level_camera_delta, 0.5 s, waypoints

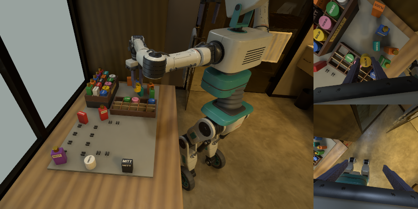R 351 222 1226, 0 100 0, 84 0 55, 128. L -85 530 879, -1 100 0, 73 1 68, 41. Base. Camera 664, 4 61 79, 100 -6 0

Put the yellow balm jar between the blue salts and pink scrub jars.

R500500500 L534511453501428498497 B500500500
